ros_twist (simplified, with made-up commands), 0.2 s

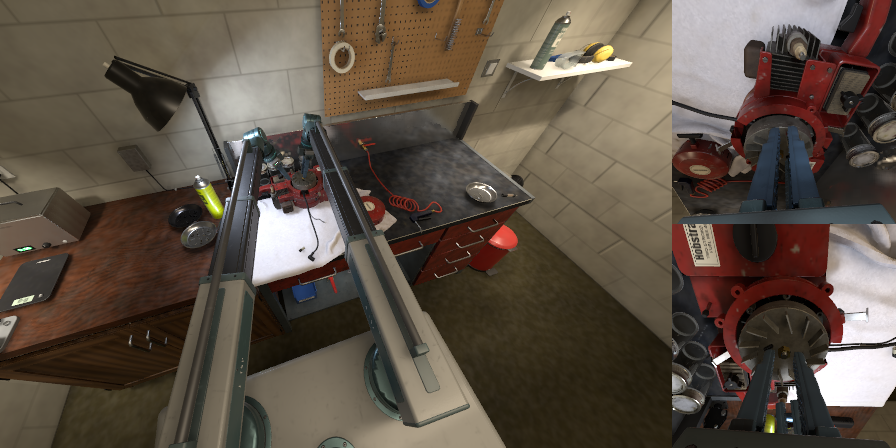R 910 -163 172, -4 25 -97, -100 3 5, 22. L 900 -82 182, 12 -36 -93, 95 30 0, 9. Camera 36 -25 861, 60 -20 -77, -32 -95 0

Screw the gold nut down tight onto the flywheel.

right_twist: {linear: {x: 0.001, y: 0.000, z: 0.006}, angular: {x: 0.13, y: -0.17, z: 0.61}}
right_gripper: {position: 0.022}
left_twist: {linear: {x: 0.019, y: -0.056, z: -0.011}, angular: {x: 0.10, y: 0.01, z: 0.02}}
left_gripper: {position: 0.009}
